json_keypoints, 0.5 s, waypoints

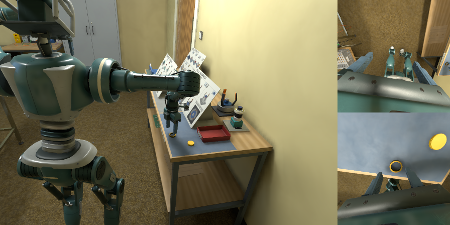R 258 -472 46, 0 0 -100, -79 -61 0, 62. L 382 167 420, 0 0 -100, 0 -100 0, 110. Base. Camera -669 -508 684, 87 5 -50, 8 -100 3
{"right": {"points": [257.4, -472.2, 166.1, 289.9, -447.1, 46.1, 225.2, -497.5, 46.0]}, "left": {"points": [382.1, 166.5, 539.9, 382.3, 101.5, 419.9, 382.1, 231.5, 419.9]}, "base": [0.0, 0.0, 0.000]}

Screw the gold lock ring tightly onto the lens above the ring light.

{"right": {"points": [254.4, -481.9, 136.3, 286.9, -456.8, 16.3, 222.2, -507.2, 16.2]}, "base": [0.1, -0.1, 0.000]}
